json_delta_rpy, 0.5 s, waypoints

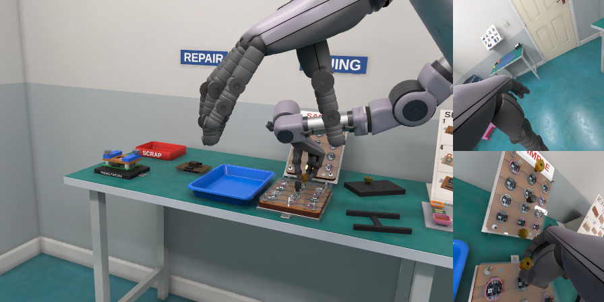R 425 -523 57, 0 0 -100, -81 -59 0, 21, tips 14 30 125, 22 67 125, 5 64 125, -12 42 57, -28 39 52. L 579 259 347, 0 0 -100, -100 0 0, 96, tips 15 12 123, 26 -105 124, 5 -106 125, -16 -106 122, -40 -102 103. Base. Camera 604 624 421, 6 -97 -25, -100 -7 4

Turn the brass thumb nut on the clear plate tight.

{"right": {"position": {"x": -1.0, "y": 0.5, "z": 0.8}, "rotation": {"roll": 0.2, "pitch": 0.1, "yaw": 61.9}, "grip": 0.35, "thumb": {"thumb_x": 1.0, "thumb_y": -6.8, "thumb_z": -0.1}, "index": {"index_x": 0.5, "index_y": 3.3, "index_z": 0.0}, "middle": {"middle_x": 0.0, "middle_y": 5.8, "middle_z": 0.1}, "ring": {"ring_x": 0.2, "ring_y": -2.2, "ring_z": 9.1}, "little": {"little_x": 0.3, "little_y": -1.9, "little_z": 7.3}}, "left": {"position": {"x": 0.4, "y": -0.7, "z": 0.1}}, "base": {"forward": 0.5, "left": -0.1, "turn_left": 0.0}}
